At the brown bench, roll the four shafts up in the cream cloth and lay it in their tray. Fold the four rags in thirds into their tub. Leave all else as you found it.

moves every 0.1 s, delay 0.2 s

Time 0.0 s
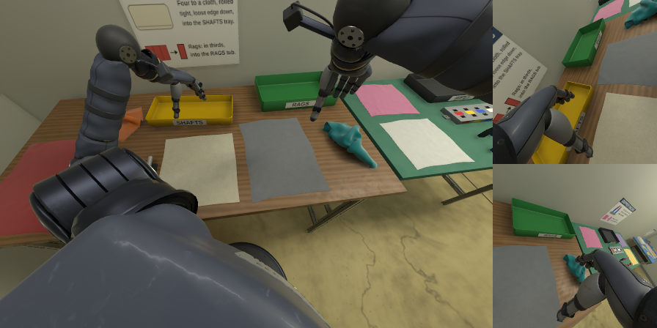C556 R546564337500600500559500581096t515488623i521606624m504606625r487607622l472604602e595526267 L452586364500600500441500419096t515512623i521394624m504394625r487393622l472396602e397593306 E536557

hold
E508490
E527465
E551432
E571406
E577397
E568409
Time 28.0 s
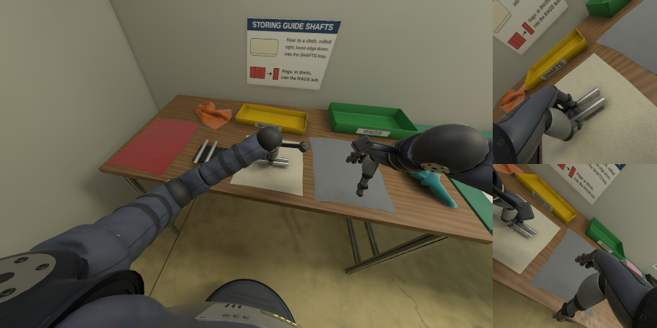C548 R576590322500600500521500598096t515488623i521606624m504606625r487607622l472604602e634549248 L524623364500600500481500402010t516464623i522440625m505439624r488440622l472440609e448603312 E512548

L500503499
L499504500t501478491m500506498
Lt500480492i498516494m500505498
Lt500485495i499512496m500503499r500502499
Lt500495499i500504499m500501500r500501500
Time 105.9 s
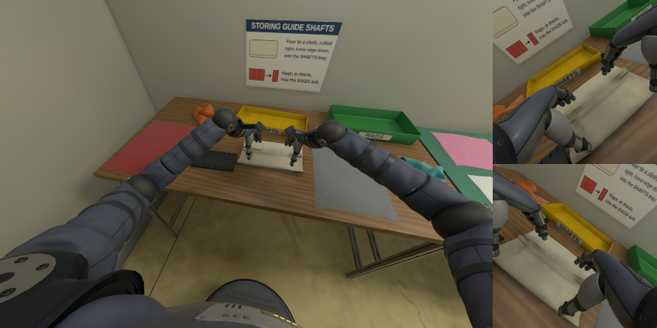C548 R542614367481598506501494600090t515494625i521599625m504599626r487599622l472600605e608580282 L507614374520598497459505409090t515506624i521401626m504401625r487400622l472401605e424598313 E512548

R496500485 L496500485 B515500500
R496500484 L496500484 B516500500
R496500483 L497499483 B516500500
R496500483 L497500483 B517500500
R496500483 L496501483 B517500500
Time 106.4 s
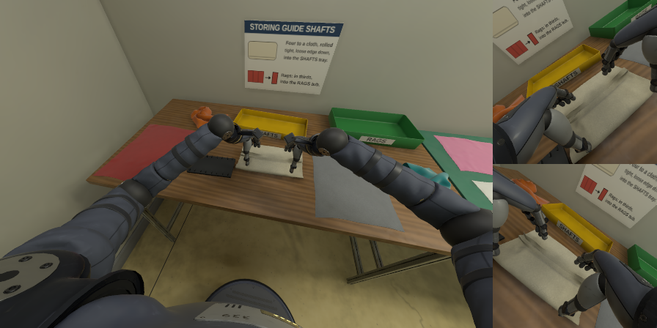C548 R540614358481598506501494600090t515494625i521599625m504599626r487599622l472600605e611581278 L505614366520598497459505409090t515506624i521401626m504401625r487400622l472401605e420600310 E512548

R496500483 L496500483 B517500499
R497500482 L496500482 B517500499
R497500482 L496499483 B517500500
R496500483 L496500484 B516500500
R496500484 L497500484 B516500500
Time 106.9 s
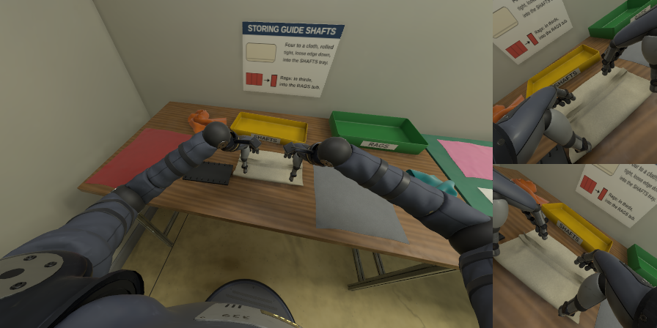C548 R538614349481598506501494600090t515494625i521599625m504599626r487599622l472600605e613582275 L503614357520598497459505409090t515506624i521401626m504401625r487400622l472401605e415602306 E512548

R496500485e505498496 L497500484 B515500500
R497500486 L497500485 B515500500
R497500486 L497500486 B514500500
R497500487 L497499487 B513500500
R498500488 L498500488 B511500500
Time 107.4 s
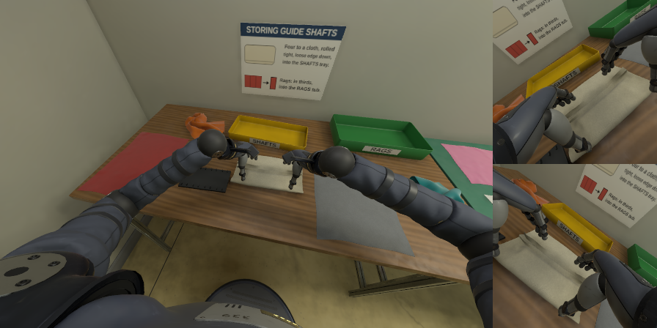C548 R537614341481598506501494600090t515494625i521599625m504599626r487599622l472600605e615582272 L501614349520598497459505409090t515506624i521401626m504401625r487400622l472401605e412603303 E512548

R498499489 L498500489 B510500500
R498499490 L498500491 B509500499
R498500492 L498499492 B508500499
R498501494 L498500494 B506500500
R499500495 L499500495 B505500500
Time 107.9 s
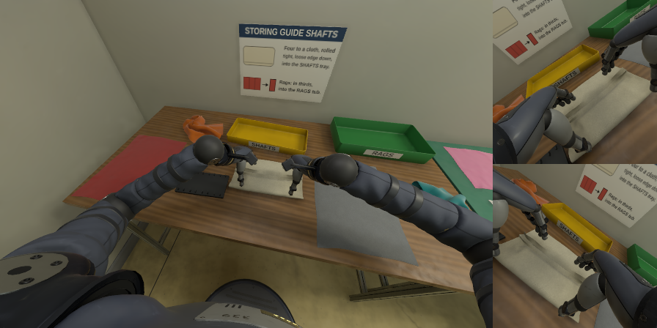C548 R536614336481598506501494600090t515494625i521599625m504599626r487599622l472600605e616583271 L500614343520598497459505409090t515506624i521401626m504401625r487400622l472401605e410604301 E512548

R499499496 L499500496 B504500500
L500500497
R500500499
hold
hold
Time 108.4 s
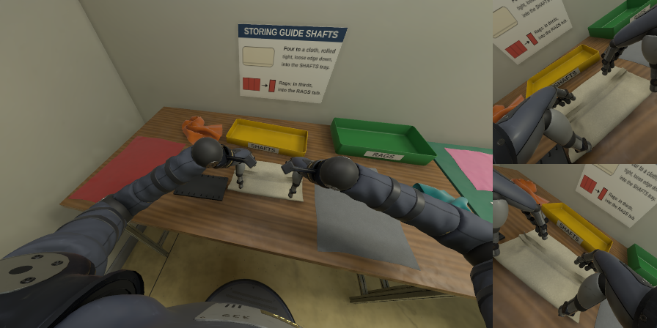C548 R535614334481598505501495600090t515494625i521599625m504599626r487599622l472600605e616583270 L500614341520598496459505409090t515505624i521401626m504401625r487400622l472401605e410604301 E512548

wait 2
E495504
E482520
E467537
E461543
E471532
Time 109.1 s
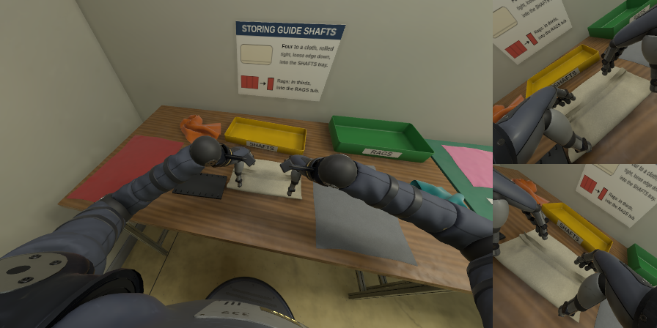C550 R531613336480598505497495600090t515494625i521599625m504599626r487599622l472600605e614582275 L495613342520598497463505407090t515506624i521401626m504401625r487400622l472401605e407604298 E510550

hold
hold
hold
hold
hold
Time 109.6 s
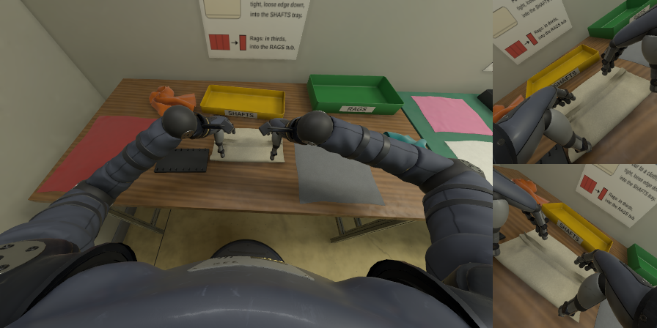C558 R518611341480598502484495599090t515494625i521599625m504599626r487599622l472600605e608580291 L482611343520598500474505403090t515506624i521401626m504401625r487400622l472401605e400601288 E503558

hold
R497504497t500499500i500501500m500501500r500501500l500501500 L502504497t500501500i500499500m500499500r500499500
R494508495501500500500t500498500i500502500m500502500r500502500l500501499 L504508494501500500500t500502500i500498500m500498500r500498500l500498499
R492509494r500502500 L505509493m500498500
R492509494t500498500i500502500m500502500r500502500l500502499 L505508493501500500500t500502500i500498500m500498500l500498499
R492510494501499500500i500501500 L506509494r500499500
R493509495r500501500 L505509494501499500500m500499500
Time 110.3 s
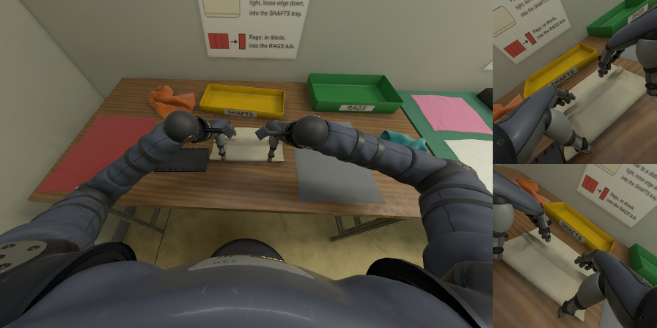C558 R515614339480598503484494599094t515492624i521601625m504601626r487601622l473598606e606583291 L483614340520598501474506404094t515508624i521399626m504399625r487398622l472399604e400603286 E503558

R495508497 L503508496
R497507499 L502507499
R499506500 L501507500
R499506500 L501507500
R499507500 L501506500
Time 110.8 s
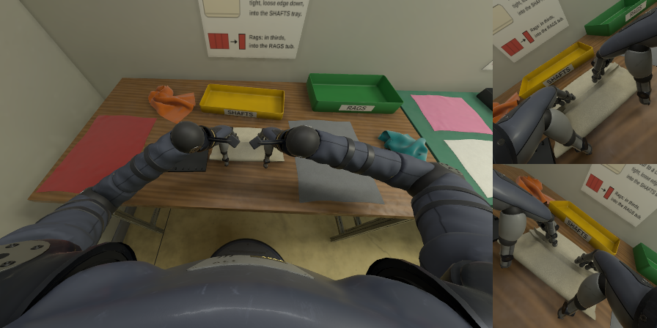C558 R513618337480598504483493598096t515491624i521602625m504602626r487602622l472602604e605586291 L485618339520598502475507403095t515509624i521400626m504398625r487397622l472399604e401606284 E503558

R499506500t500502500i500498500r500498500l500499501 L501505500t500498500i500500499m500502500r500502500l500501501
R499503499t500507502i500496501m500499500r500494500l500496502 L501504499t500495501i500498499m500501500
R500501498t500504500i500497500m500497500r500498500l500498501 L500502498t500487502i500502500m500503500r500505500l500503502
R500500497t500506501i500497501m500499500r500496500l500497502 L500500497t500498500i500499499m500503500r500503500l500502501
R500501497t501514502i500494501m500497500 L500500497501500500500t500497500i500498499m500505500r500504500l500503501
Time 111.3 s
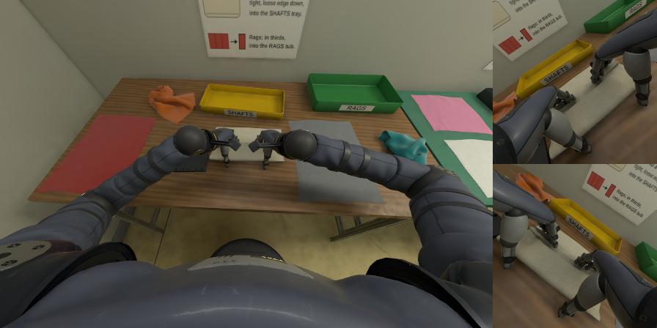C558 R512621337480598504483493598091t515495625i521599626m504601626r487599622l472599605e604587290 L486621338520598502475507403090t515506624i521402627m504399625r487399622l472400605e401606283 E503558

R500501497501500500500t501524502i500489502m500495500 L500501497i500495498
R500500497t501524500i500488501m500494500 L500501497t500498499i500499498m500504500r500504500l500502501
R500502498t501524499i500489501m500495500r500499500l500501500 L500501498t501497500i500494498m500501500r500502500l500499500
R500503499t501521496i500488500m500494500r500497500l500499500 L500501498t501487501i500501500m500504500r500502500l500499500
R500503498t501521496i499486500m500494500r500496500l500498501 L500501498t502475500i500509502m500508500r500503500l500501500
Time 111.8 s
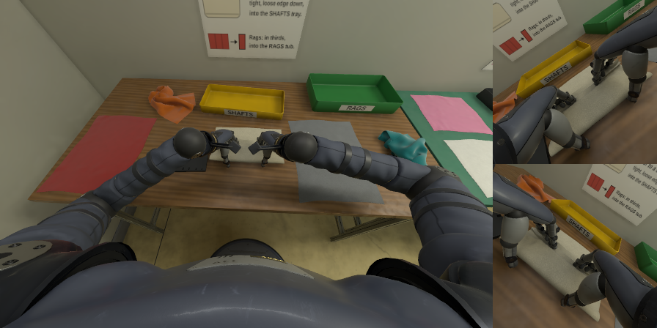C558 R512620336480598505484492598065t516514627i521592627m504595626r487596622l473595607e605587290 L486621337520598503475508403080t514500625i521405627m504405625r487405622l473406608e401607282 E503558

R500503498i499484500m500495500r500496500 L500501498501500499500t502473499i500513502m500509500
R500502497500500500500t501521495i499481499m500492500r500495500l500496502 L500502498t502475496i500513500m500509499r500504500l500502501
Rt501521492i500476496m500485498r500491500l500491502 Lt501475494i500517498m500512499r500508500l500506502
R500502498t500510496i500482497m500489499r500485500l500485501 L500500499t500487496m500511499r500512500l500511502
Rt499503498i500486498r500487500l500487500 Lt500494498i500510498m500509499r500511500l500511501
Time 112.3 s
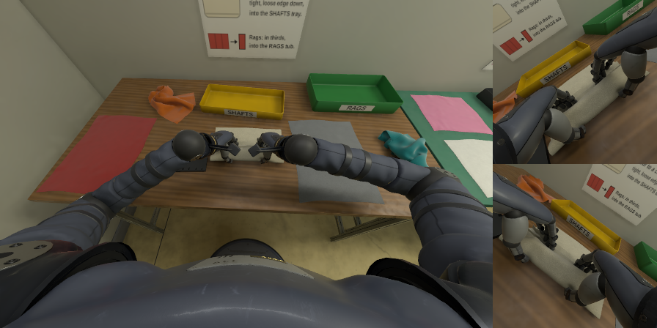C558 R512621335480598505484491598045t517526624i520587626m504586625r487590622l473592608e605588289 L486621336521598503475508404046t516475624i521413627m504416625r487409622l472407608e400607281 E503558

Rt498497501i500491500r500490500l500491500 Lt499498500i500507499m500507500r500509500l500509500
Rt498497501l500496500 Lt499499500i500505499r500506500l500506499
Rt498499500i500493500m500497500 Lt498499500i500504500r500505500
Rt498501500r500497500l500499500 Lt498499500i500502500l500503500
Rt498501500i500496500l500499500 Lt498499500
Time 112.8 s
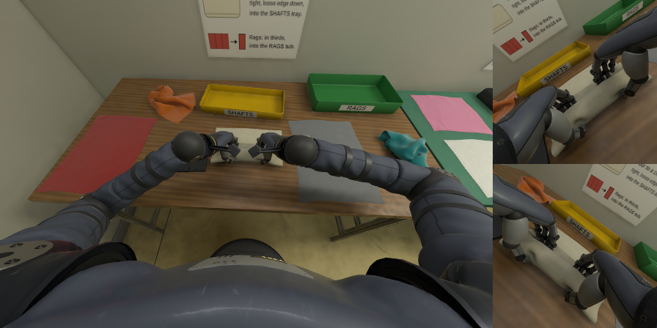C558 R512620334479598506484491598043t517521624i521579626m504578625r487575622l473575609e605588289 L486621335521598503475509404044t517479624i521418625m504421625r487424622l473423609e400607281 E503558

Rt498501500
Rt499501500 Lt498499500i500501500r500501500
hold
Rt499501500i500497500 Lt498499500
Li500500499
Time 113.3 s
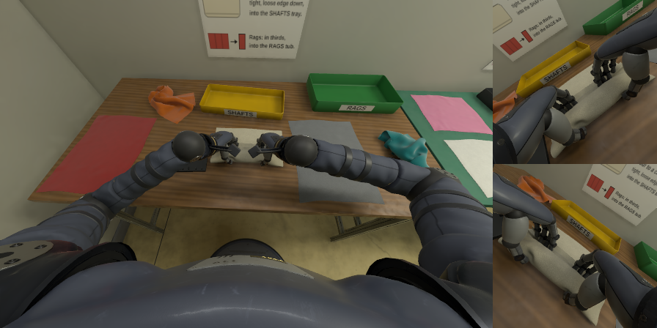C558 R512621334480598505484491598047t516517625i521579626m504578625r487574622l473574609e605588289 L486621335521598503475509404046t517481625i521419626m504422625r487426622l473425609e400607281 E503558

R500501500
Li500499500m500503500
Lt499499500
hold
hold
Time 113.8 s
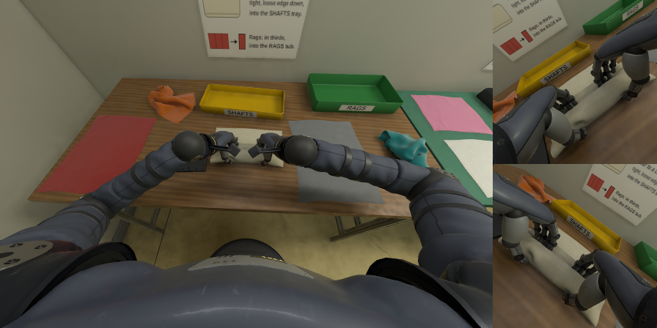C558 R512621334480598505484491598047t516517625i521579626m504578625r487573622l473574609e605588289 L486621335521598503475508404047t517482625i521418625m504422626r487426622l473425609e400607281 E503558

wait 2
R500500499501500500500 L500500499501500500500
R500499499502500500500t499504499i500496499 L500499499502500500500t499496499i500502500m500504499
R500500499504500500500t499505499i500495499 L499500499504500500500t499495499
R500501499506500499500 L500501499506500500500
R500502499506500499500 L500502499507500500500
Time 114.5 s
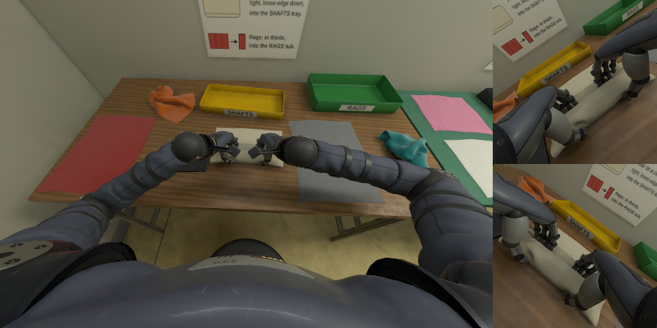C558 R512620334480598507484489598046t516517624i521579626m504578625r487573622l473574609e605588289 L486621335521598505475510404046t516482625i521419625m504422626r487426622l473425609e400607280 E503558

R500503500506500500500 L500503500506500500500
R501504500506500500500 L500504501506500500500
R501505501506500499500e502503496 L500506501506500500500
R500506502504500499500e501501499 L499506501504500500500
hold
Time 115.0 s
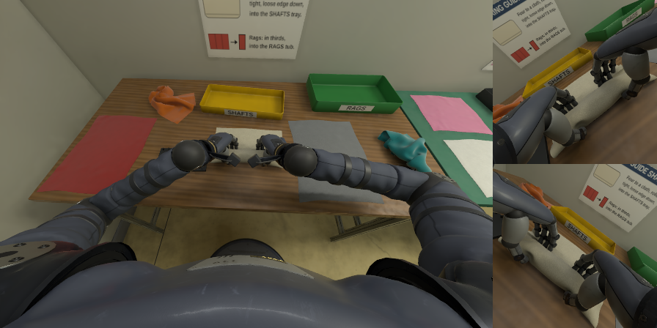C558 R512620334480596518483479596044t516518624i521576625m504578625r487573622l473574609e605590288 L486620335521596516475521406045t516481624i521420625m504423625r487427622l473425609e398609277 E503558

R501506503m500499500 Li500501500m500503500
hold
Lr500501500
Rt499503500 Lt499497500
Rr500498499
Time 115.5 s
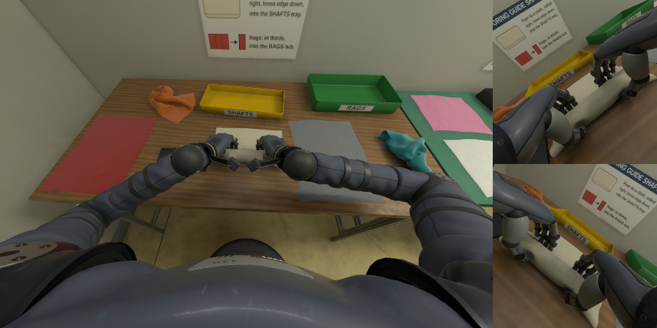C558 R512620334481596520483476596042t516519624i521575625m504577625r487573622l473574609e606590288 L486620335521596519475524406043t517480624i521421625m504424625r487427622l473425609e398609277 E503558

Ll500501500
Rr500498499 Lt499497500m500503500
Ri500498500l500499500 Li500501500r500501500
hold
Rm500499500
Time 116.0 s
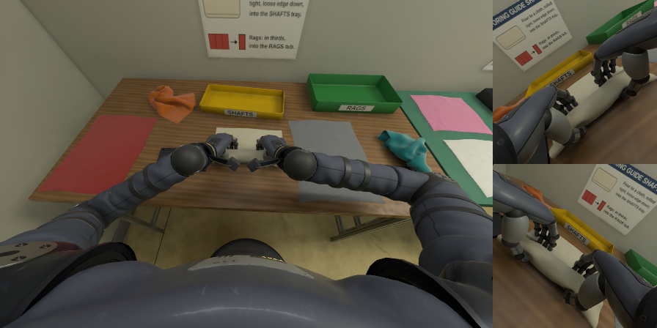C558 R512620334481596520483476596041t516520624i521575625m504577625r487572621l473574609e606590288 L485620335521596519475524406042t517479624i521421625m504424625r487427622l473426609e398609277 E503558

Rr500500501 Lt499497500m500504499
hold
hold
Rt499503500i500498500r500499500 Li500501500r500501500l500501500
Rr500498499 Lt499497500
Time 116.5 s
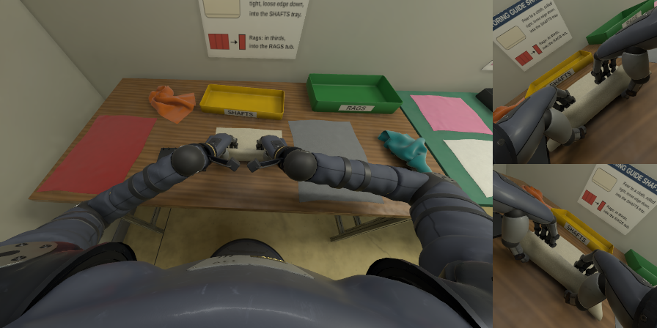C558 R512620334481596521483476596043t516520624i521578625m504577625r487573622l472573609e606590288 L485620335521596519475524406040t517479624i521421625m504427625r487428622l473426609e398609277 E503558

Rm500499500 Li500501500
Ri500498500l500499500 Lt499497500l500501500
Li500501500m500502500r500501500
Lt499497500
Li500501500l500501500
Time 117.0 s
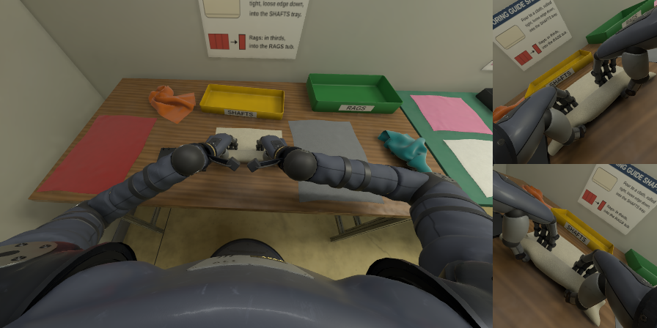C558 R512620334481596520483477596038t516522624i521574625m504576625r487571621l472573609e606590288 L485620335521596518475523406037t517477624i521422625m504427625r487429622l473427609e398609277 E503558

Rt499502500m500499500
Lr500501500l500501500
Lt499499500
Ri500498500l500499500 Lt499500500l500501500
hold
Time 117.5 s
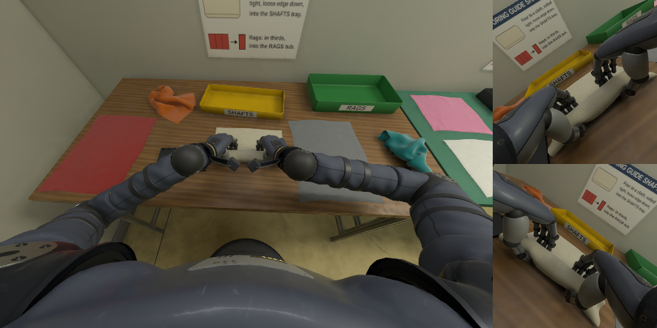C558 R512620334481596520483476596037t516523624i521574625m504575625r487571621l472572609e606590288 L485620335521596518475523406035t517476624i521423625m504428625r487430622l472428609e398609277 E503558

Lt498501500
Li500499500
Rt499502500
Ri500497500
hold
Rm500499500l500499500
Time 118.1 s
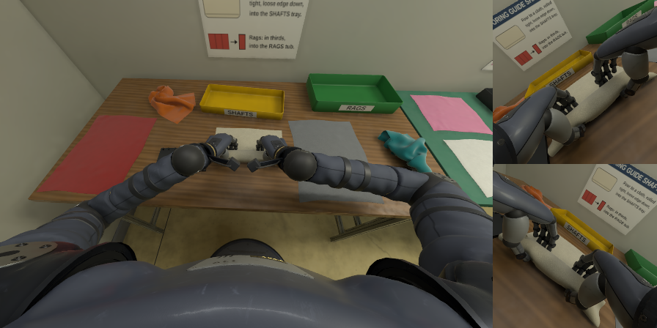C558 R512620334481596520483476596036t516523624i521574625m504575625r487571621l472571609e606590288 L485620335521596518475523406035t517476624i521423625m504428625r487431622l472429609e398609276 E503558

Li500501500
Rt499500501i500498500 Lt499500500
hold
Rt499499500
Rt499499500l500499500
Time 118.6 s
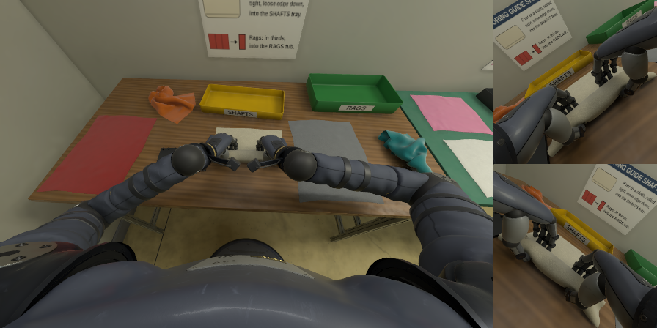C558 R512620334481596521483476596035t516524624i521574626m504574625r487571621l472571609e606590288 L485620335521596518475523406035t517476624i521423625m504429625r487431622l472429609e398609276 E503558

Lt499501501i500499500
Rr500501500
hold
hold
hold
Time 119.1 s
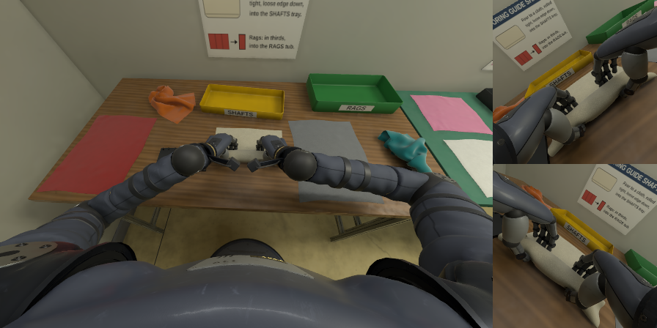C558 R512620334481596521483476596035t516524624i521573626m504574625r487572621l472570609e606590288 L485620335521596518475523406035t517476624i521422625m504429625r487431622l472429609e398609276 E503558

hold
R501504502499500500500t499501500i500497499m500499500 L500504502499500500500t499500500i500501500
R501503502498500500500t500506499i500494499m500498500 L500503502498500500500t499494499i500504500m500503500
R501501501497500500500 L500501502498500500500t500487497i500508499m500505499
R500500501497500500500 L500500502498500500500t500481495i500510498m500507498r500501500
R500499500498500500500m500499500l500499500 L501499501498500500500t500486497m500507499r500502500l500502500
R500500500497500500500t500504500m500499500 L500500501497500500500t500487497i500508499
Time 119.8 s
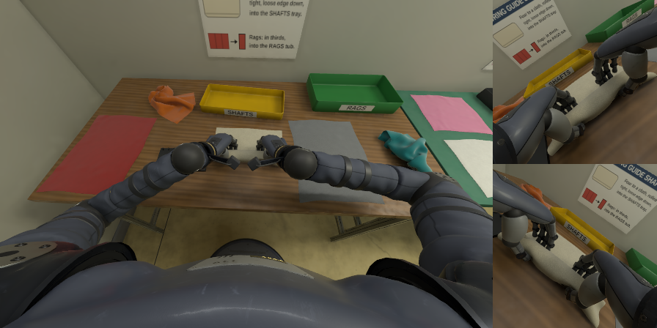C558 R512620334480596517484479596030t516527623i521572625m504572625r487572621l472570609e606589288 L485620335521596516475521406028t516471623i521427625m504430625r487431622l472429609e398608277 E503558

R500501501497500500500 L500501502497500500500t500489497i500508499m501505499r500503500l500503500
R500502502497500500500 L500500502497500500500t499497499i500505500m500502500r500504500l500504500
R500501502496500500500t499506499i499493499m500499500l500499500 L501500501497500500500t499502501i500502500
Rt499508498m500498500 L501500501497500500500t499500500i500503499m500502500
R500502501498500500500t499509498i500492499r500499500 L500500501t499500500i500502499r500502500l500502500
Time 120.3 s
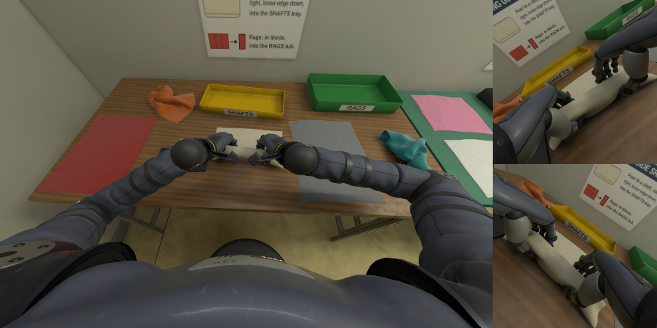C558 R512620334480597513484484597031t517526624i521573625m504571625r487572621l472569609e605588289 L485620335521597511475516404013t517461621i521431625m504436624r487435622l472433609e399608279 E503558

Rt499510498i500491499m500498500l500499500 Lt499499500
Rt499511497m500498499 Lm500501500
Rt500512497i500489498m500497499r500499500
Rt500513497l501499500 Li500503500
Rt500514496i500488497m500497499r500499500
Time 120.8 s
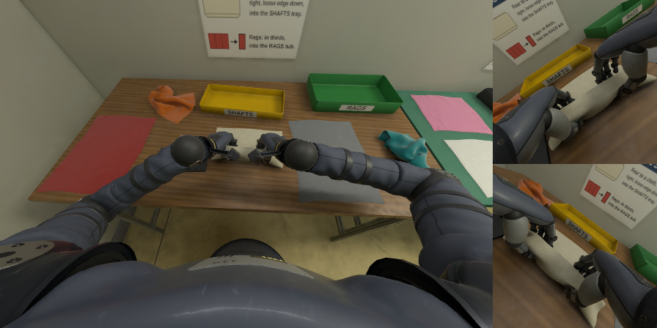C558 R512620334480597511484486598028t517528624i521572626m504569625r487571621l472568609e605588289 L485620335521597508475514404015t516465623i521431625m504438624r487438622l472436609e400608280 E503558

Rr500499500
R500503500i499489498l500499500 Lt500497499m500501500
Rt499506499i499492499m500499500 Ll500501500
Rt498503499i500494499m500500501 Lr500501500
Lt499498500
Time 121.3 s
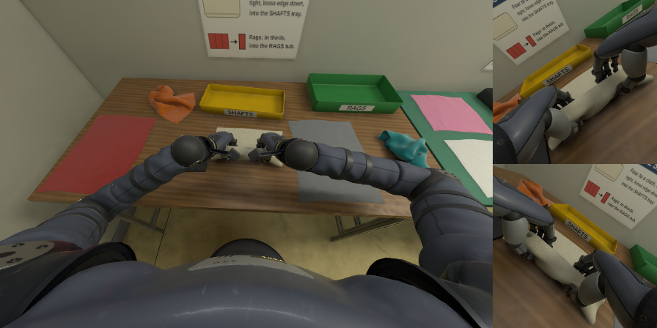C558 R512619334480597511484486598025t517530623i521571625m504569624r487570621l473566609e605588289 L485620335521597508475514404015t516465623i521431625m504438624r487438622l472436609e400608279 E503558

Rm500499500
Lt499498500i500502500
hold
Rt499505499 Lt499498500
Lt499499500r500501500l500501500
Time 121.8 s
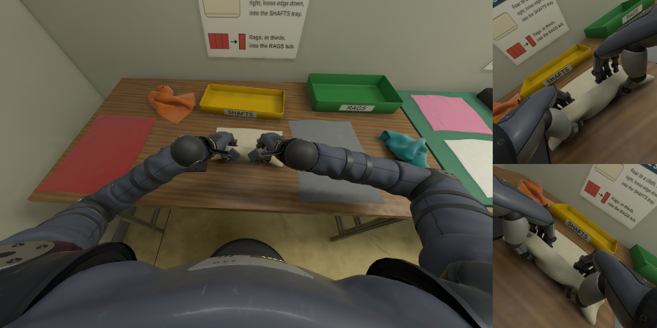C558 R512619334480597511484486598027t517528624i521571625m504569625r487570621l473566609e605588289 L485620335521597508475514404016t516466623i521431625m504439624r487439622l472437609e399608279 E503558

hold
hold
hold
Lm500500501
Lt499499500i500501500
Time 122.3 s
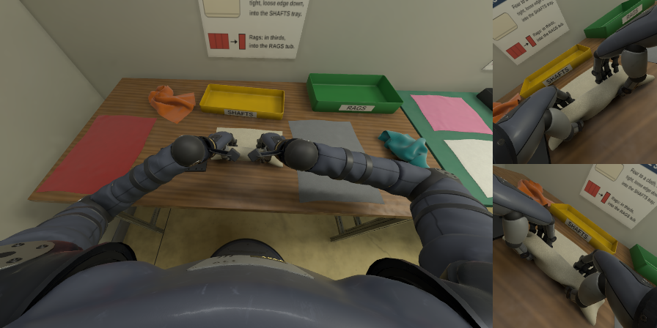C558 R512620334480597511484486598027t517528624i521571625m504569625r487570621l473566609e605588289 L485620335521597508475514404017t516467624i521431625m504439624r488440622l472438609e399608279 E503558

Lt499500500
hold
Lr500501500l500501500
hold
hold
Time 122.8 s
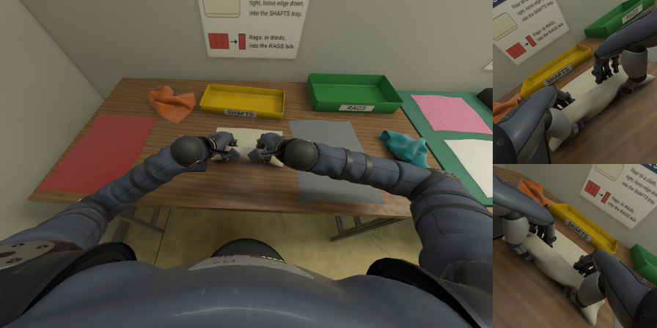C558 R512620334480597511484486598027t517528624i521571625m504569625r487570621l473566609e605588289 L485620335521597508475514404019t516469624i521430626m504439625r488440622l472438609e399608279 E503558

hold
Lt500499500
hold
hold
hold
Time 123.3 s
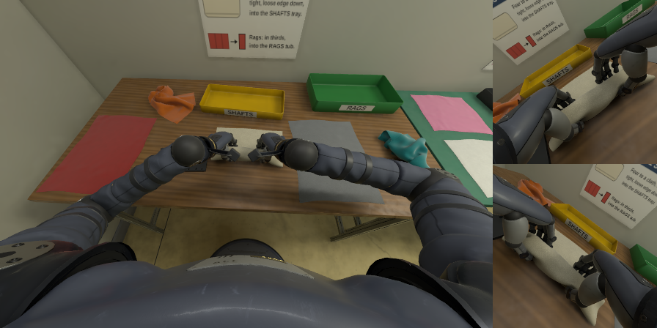C558 R512620334480597511484486598027t517528624i521571625m504569625r487570621l473566609e605588289 L485620335521597508475514404020t516470625i521430626m504439625r488441622l472439609e399608279 E503558

hold
hold
hold
hold
hold
hold
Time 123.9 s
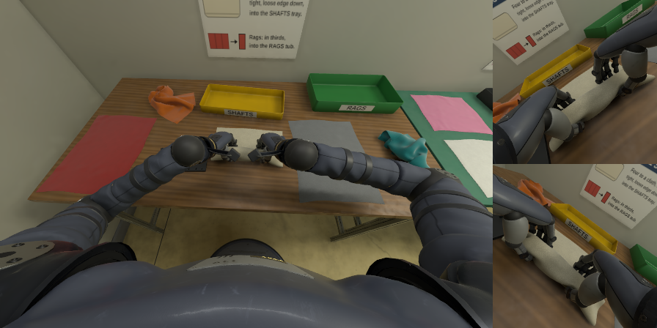C558 R512620334480597511484486598027t517528624i521571625m504569625r487570621l473566609e605588289 L485620335521597508475514404021t516470625i521430626m504439625r488441622l472439609e399608279 E503558

hold
hold
hold
hold
hold
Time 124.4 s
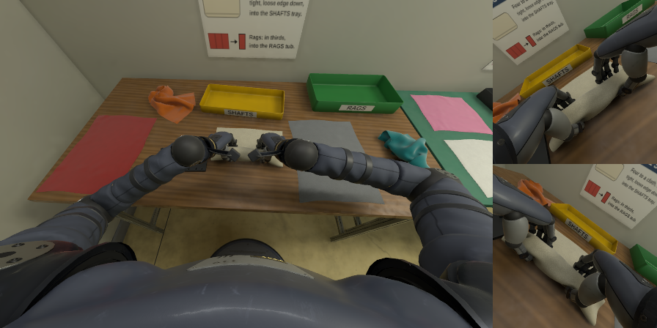C558 R512620334480597511484486598027t517528624i521571625m504569625r487570621l473566609e605588289 L485620335521597508475514404021t516470625i521430626m504439625r488441622l472439609e399608279 E503558

hold
hold
hold
hold
hold
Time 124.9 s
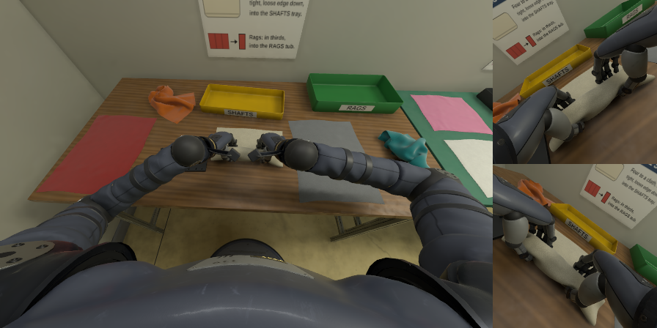C558 R512620334480597511484486598027t517528624i521571625m504569625r487570621l473566609e605588289 L485620335521597508475514404021t516470625i521430626m504439625r488441622l472439609e399608279 E503558

hold
hold
hold
hold
hold
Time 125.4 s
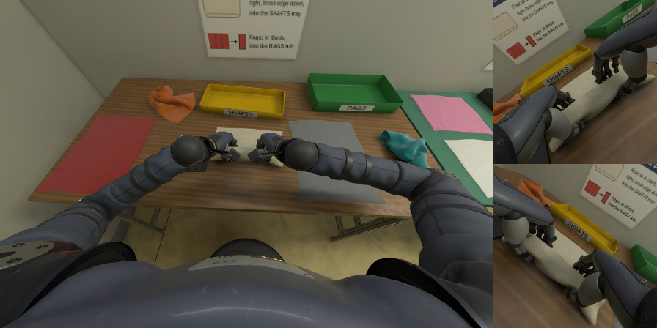C558 R512620334480597511484486598027t517528624i521571625m504569625r487570621l473566609e605588289 L485620335521597508475514404021t516470625i521430626m504439625r488441622l472439609e399608279 E503558

L500500503r500499500
L500500504t499500500m500498500r500497500l500497500
L501500505t499506500i500498500m500491500r500491500l500491500
L501500505t499504500i500502500m500494500
L500500505t499511499i500494499m500488500r500488500l500488500
L500500504501500500500t500503499i500500499m500496500r500496500l501496500
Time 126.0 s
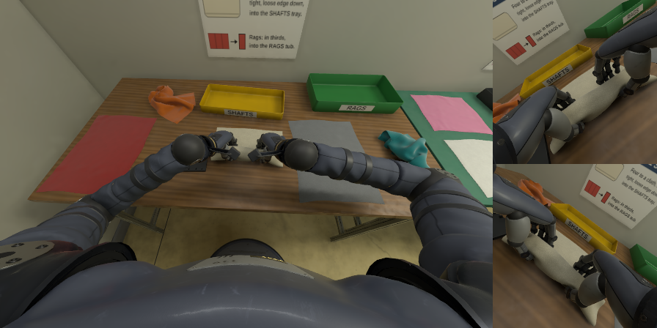C558 R512620334480597511484486598027t517528624i521571625m504569625r487570621l473566609e605588289 L486620337521597508475514404029t515475625i521429626m504433625r488435622l472433609e400607280 E503558

L500499501506500500500t500509499i500493500m500492500r500492500l501492500
L500498498511500499500t500503500i500497500m500497500r500496500l500496500
L500498496513500499500t500505500i500495500m500496500r500494500l500494500
L500498496514500499500t500501500m500498500
L500498496515500499500e492504483
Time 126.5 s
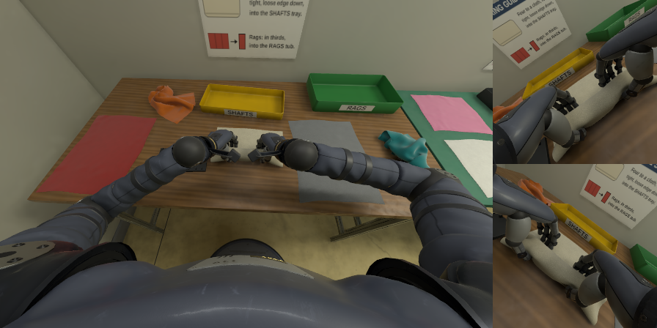C558 R512620334480597511484486598026t517529624i521570625m504569625r487570621l473566609e605588289 L486619338521596519475524406046t515484624i521424625m504424626r487424622l472422610e398609276 E503558

L499499496515500500500e493504481
L500499496515500499500e495505479
L500499496514500499500t500496500i500503500m500503500r500503500l500503500e496506480
L500501497509500500500t500495500i500502500m500502500r500506500l500506500
L500502499504500500500t501490499i500505499m500503499r500506500l500506500
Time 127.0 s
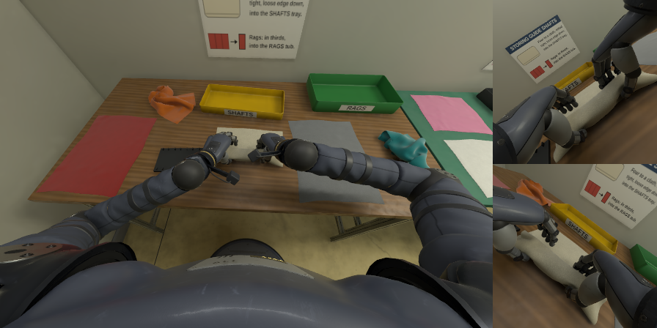C558 R512620334480597511484486598026t516529624i522569625m504569625r487570621l473566609e605588289 L486618336523587544476549416048t515485624i521422625m504422626r487421622l473419610e395611266 E503558

L500502500t501487498i500507499m500504499r500505500l500505500
Lt500491499i500505500r500503500
L500501499t500490499i500505500m500504500r500503500l500503500
L500501499t500491498i500506499m500504499r500504500l500504500
Lt500491498i500507499m500505500r500504500l500504500
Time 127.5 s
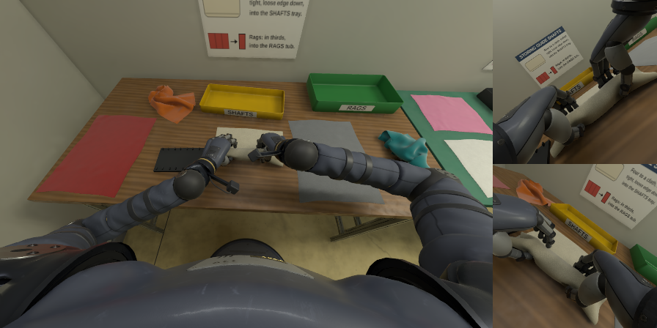C558 R512620334480597511484486598026t516529624i522569625m504569625r487570621l473566609e605588289 L485618336523584549476553419031t516474623i521428625m504427625r487429622l472427610e395612264 E503558

Lt500492498i500507499r500504500l500504500
Lt500495499i500504500m500504500r500503500l500503500
L500500500t500497500r500503500l500503500
Lt500498500i500503500r500503500l500503500
Lt500500501i500502500r500503500l500503500
